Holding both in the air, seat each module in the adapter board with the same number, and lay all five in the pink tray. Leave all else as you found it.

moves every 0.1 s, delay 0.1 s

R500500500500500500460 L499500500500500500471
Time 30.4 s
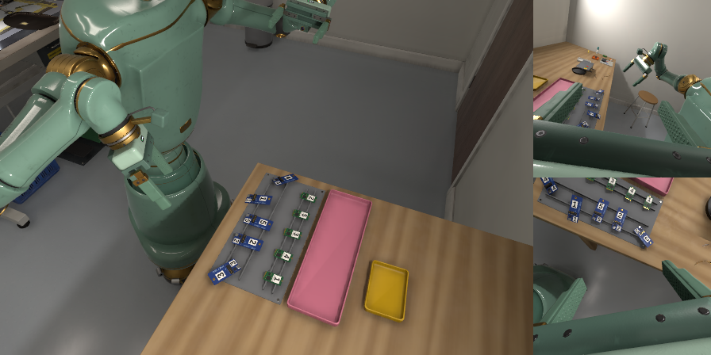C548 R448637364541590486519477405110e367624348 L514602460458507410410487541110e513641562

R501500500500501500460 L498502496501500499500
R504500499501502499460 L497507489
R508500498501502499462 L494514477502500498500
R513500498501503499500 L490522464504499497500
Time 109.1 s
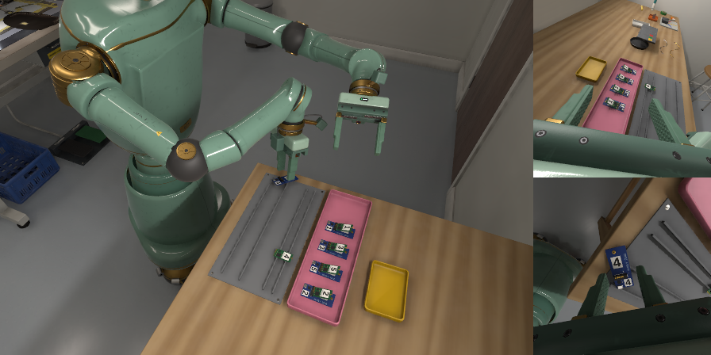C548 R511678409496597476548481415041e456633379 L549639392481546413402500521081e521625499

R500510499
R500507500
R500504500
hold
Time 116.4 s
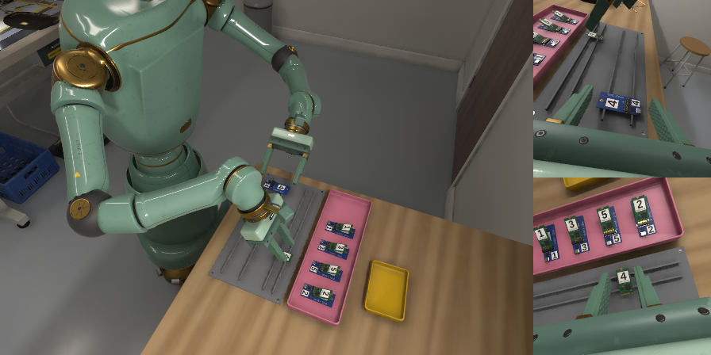C548 R510675348546586478458500409034e413639351 L506676404465547419408500539081e514653520

L499499500
hold
hold
R500500501
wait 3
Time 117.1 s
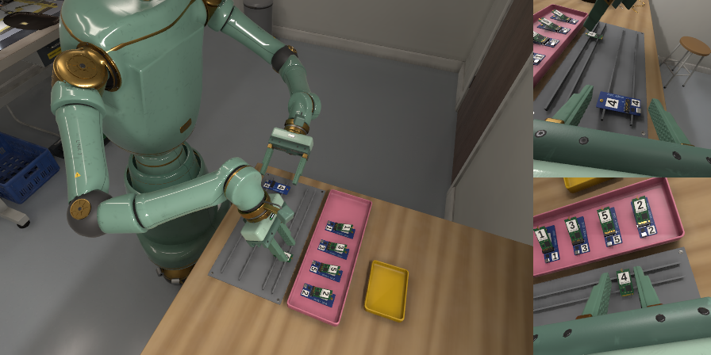C548 R510675349547586478458500409034e413640351 L506676404465547419408500539081e514653520

R499505501 L500504500500501500500
R498510502 L500509500
R499512501 L499511500500501500500
R499510500 L499509501
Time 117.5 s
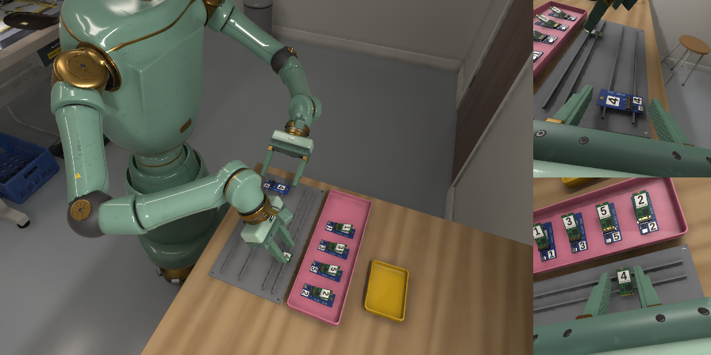C548 R510679349546586478458500409034e413641351 L506679404464547419409500541081e513654519

R499507501 L500506501
R499503501 L500503500
R500501500 L500501500
hold
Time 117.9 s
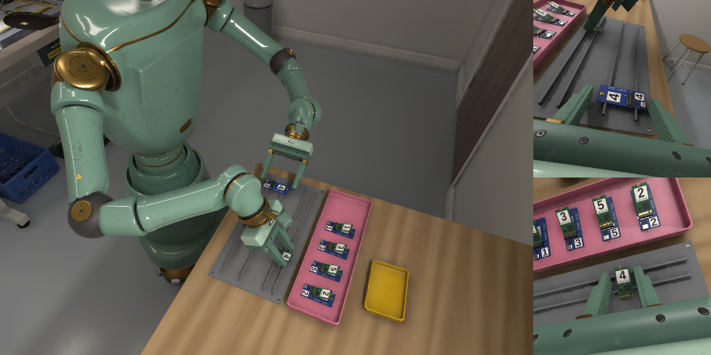C548 R510681349547586478458500409034e413642351 L506681404464547420409500541081e513655519

hold
R499499501500500500476 L499499501500500500476
hold
L500500500
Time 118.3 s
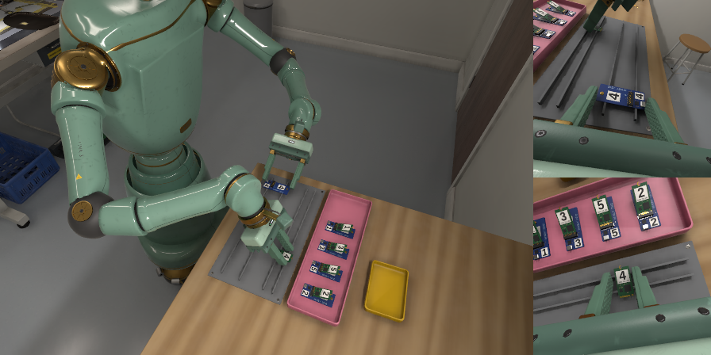C548 R509681349546586478458500409021e413642351 L506681404464547420409500541069e513655519

L500500500
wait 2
R500495500 L500495500
R500490501500500499500 L500490500
R503483505499500497500 L504483496
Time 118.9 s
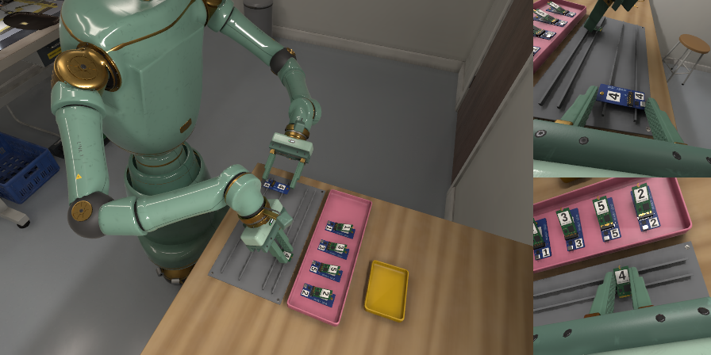C548 R510678350547585478458500409021e412641351 L506678404464547420409500541069e513654519

R507478510498500495500 L509478489499501500500
R515474520497500493500 L519476477
R521474529496500491500 L528479468
R525476535495500490500 L535483462500500500500
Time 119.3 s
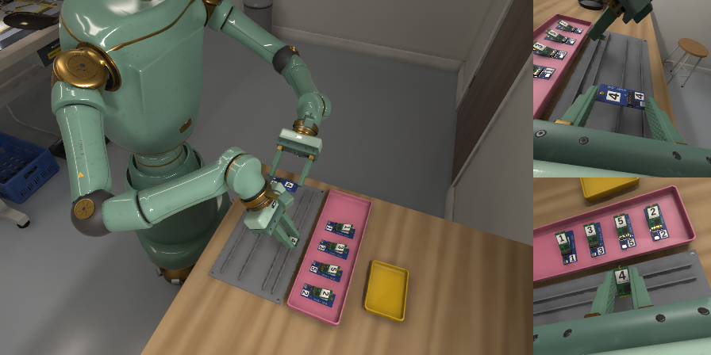C548 R516669357555579474458500409021e417641352 L514670395463547420409500542069e515648508

R526478536496500489500 L535488462500500500500
R526481538496500489500 L526492470
R525483537495500490500 L516495481
R519487529496500491500 L508498492
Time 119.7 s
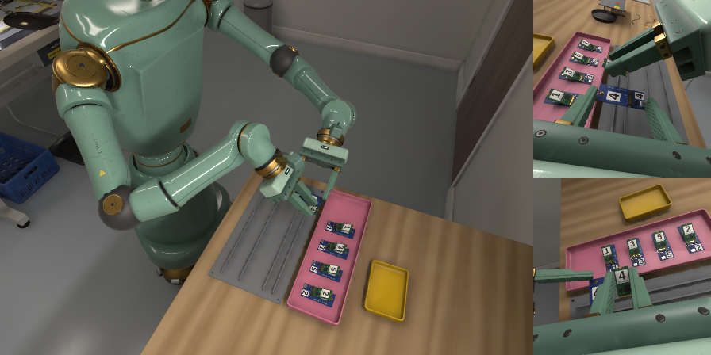C548 R527661373567568469458501409021e428643358 L526666382462546420409499542069e512638490

R512492518497500493500 L503499498500500499500
R505496509
hold
hold
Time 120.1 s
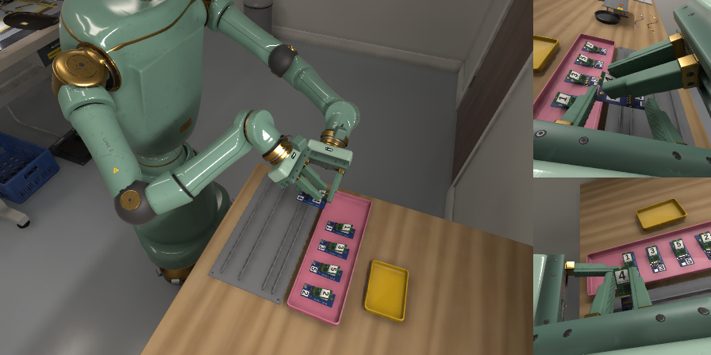C548 R530659378571563468458501409021e431644361 L526666382463547420409500542069e512637489

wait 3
R500500499
R500500499500500499500
R499499500
hold
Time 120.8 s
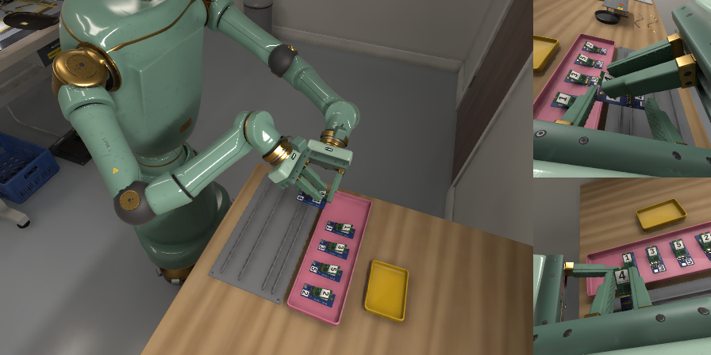C548 R531659377571562468458501409021e431645361 L526666382463547420409500542069e512637489

hold
R500502501
R500504501499500500500
R499506501
